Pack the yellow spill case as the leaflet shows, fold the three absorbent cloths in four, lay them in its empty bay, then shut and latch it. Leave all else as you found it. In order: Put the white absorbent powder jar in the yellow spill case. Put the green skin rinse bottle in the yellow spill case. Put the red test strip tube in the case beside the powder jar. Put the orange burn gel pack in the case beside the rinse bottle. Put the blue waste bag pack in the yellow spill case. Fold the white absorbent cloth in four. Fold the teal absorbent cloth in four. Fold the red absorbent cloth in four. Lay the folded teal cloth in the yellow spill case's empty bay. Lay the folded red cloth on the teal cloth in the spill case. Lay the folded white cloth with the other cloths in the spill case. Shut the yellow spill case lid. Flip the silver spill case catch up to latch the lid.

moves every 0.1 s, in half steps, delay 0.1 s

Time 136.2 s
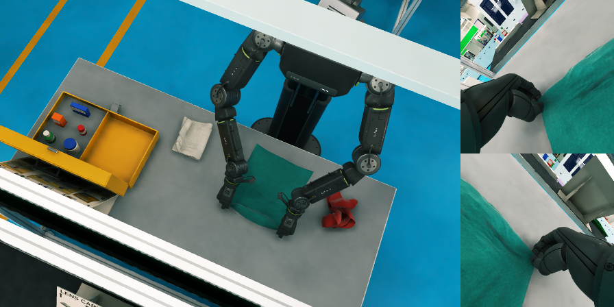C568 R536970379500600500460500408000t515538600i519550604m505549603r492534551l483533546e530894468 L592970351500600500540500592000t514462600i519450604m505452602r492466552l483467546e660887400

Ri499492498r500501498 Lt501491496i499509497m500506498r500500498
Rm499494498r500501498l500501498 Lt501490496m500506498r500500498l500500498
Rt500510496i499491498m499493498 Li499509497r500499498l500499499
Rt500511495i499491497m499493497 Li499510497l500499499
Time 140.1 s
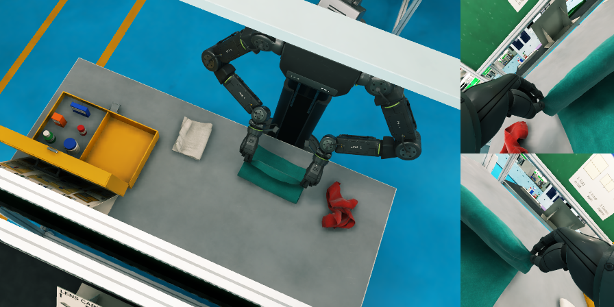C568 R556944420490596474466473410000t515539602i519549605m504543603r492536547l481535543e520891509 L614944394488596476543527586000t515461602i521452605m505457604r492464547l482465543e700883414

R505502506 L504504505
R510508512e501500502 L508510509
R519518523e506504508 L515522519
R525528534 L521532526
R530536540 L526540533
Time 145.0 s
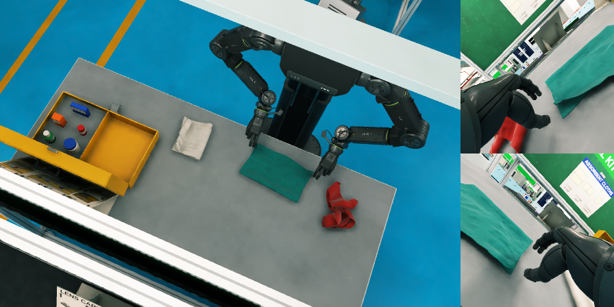C568 R564959447485591461467458415040t512513605i520566605m505566605r492534556l482533550e527890524 L634960412478591464547542578040t512487604i520435605m506434605r492466555l482467550e709882425

R513446484515478496500 L492444478508514491500
R518456481517472496500 L485450471514520489500
R521466478520468496500 L480458469519526485500
R524472478522468495500 L476464470520526486500
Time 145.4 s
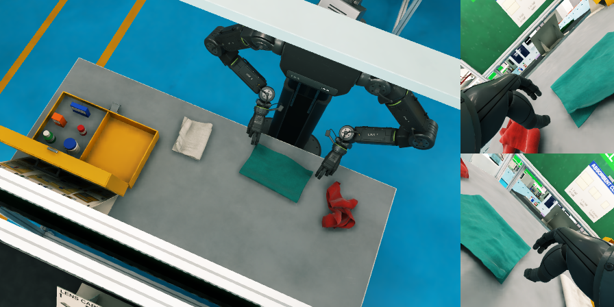C568 R565950445489593466475464410040t512513605i520566605m505566605r492534556l482533550e521886524 L634952409479593469553537576040t512487604i520435605m506434605r492466555l482467550e713875421

R521478481517472496500 L478472476517524489500
R516486487512480496500 L482478484512518493500
R508492494507488497500
R504496499503494497500
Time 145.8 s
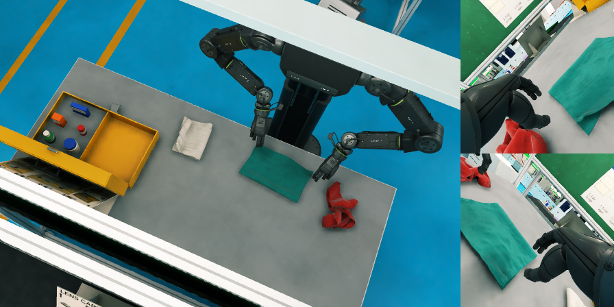C568 R569947442496597475489474404040t512513605i520566605m505566605r492534556l482533550e517885520 L631947405483597481565526571040t512487604i520435605m506434605r492466555l482467550e715869416

hold
hold
hold
hold
R506500498501496502500 L497500497502504499500
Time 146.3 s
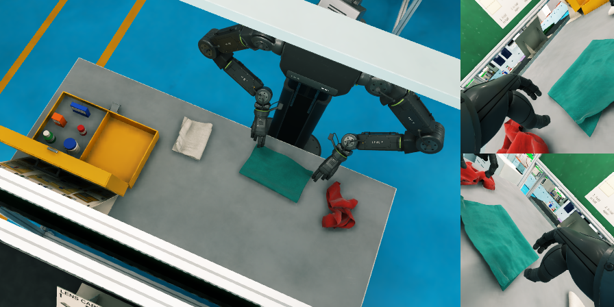C568 R570946442498597476491476403040t512513605i520566605m505566605r492534556l482533550e516884520 L630946404483597482567525570040t512487604i520435605m506434605r492466555l482467550e715868415

R513500494503490500500i500499500m500499500 L494500492503510497500m500501500
R528498487506480501500 L486500483503520495500
R542498479510470500500t500501500 L478498476505528493500t500499500m499500500
R553498473511464501500e493516447 L473498473507536492500i500501500m500501500
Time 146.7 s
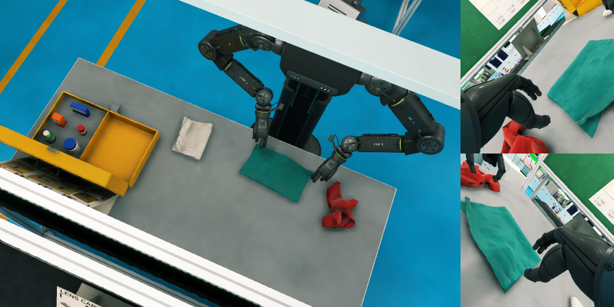C568 R572946441499597478497477403039t512513605i520565605m505565605r492534556l482533550e516885518 L629946403484597485571522566040t512487604i520435605m506435605r492466555l482467550e714867414

R556498468511460501500 L472498471508540491500i500501500m500500501
R557498469511458501500 L472498471505542491500t501495500i500503500m500502500r500500499
R559498468511458501500t500501500 L469496471505542491500t500499500i501500500m500500501r500501500
R559498468511458501500i500499500m500499500 L469496474504540492500i500501500m500501500
